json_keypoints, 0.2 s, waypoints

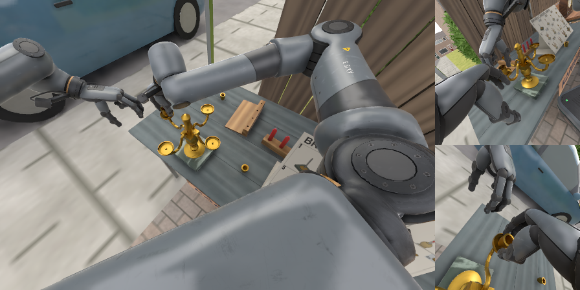R 539 -1 208, -4 -4 -100, 91 40 -5, 32, tips 17 22 124, 26 71 125, 6 71 125, -13 41 59. L 553 128 205, -25 -19 -95, 0 98 -20, 67, tips 17 -5 124, 27 -88 125, 6 -88 125, -13 -41 67. Base. Head -23 59. Camera 112 -27 597, 47 -20 -86, -39 -92 0
{"right": {"points": [542.8, 4.0, 328.0, 514.6, -11.2, 209.4, 562.6, 9.9, 206.9], "thumb": [17.3, 22.3, 124.0], "index": [25.7, 71.1, 125.0], "middle": [5.6, 71.4, 124.9], "ring": [-13.4, 41.4, 59.0]}, "left": {"points": [583.8, 150.7, 318.9, 553.3, 170.7, 196.6, 553.2, 85.3, 213.6], "thumb": [16.8, -4.6, 123.7], "index": [27.3, -88.2, 125.0], "middle": [5.6, -88.3, 124.7], "ring": [-13.1, -40.5, 66.7]}, "base": [0.0, 0.0, 0.000], "head": [-0.400, 1.032]}

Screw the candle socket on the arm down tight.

{"right": {"points": [542.1, 1.9, 328.9, 521.3, -22.3, 210.0, 557.7, 18.6, 207.9], "thumb": [17.4, 20.6, 124.0], "index": [26.3, 72.2, 125.0], "middle": [5.6, 72.3, 124.9], "ring": [-13.4, 40.4, 65.0]}, "left": {"points": [584.0, 151.1, 318.7, 553.4, 171.2, 196.4, 553.3, 85.5, 213.5], "thumb": [17.1, -4.6, 123.8], "index": [27.0, -88.4, 125.0], "middle": [5.6, -88.1, 124.7], "ring": [-13.2, -40.5, 66.8]}, "base": [0.0, 0.0, 0.001]}
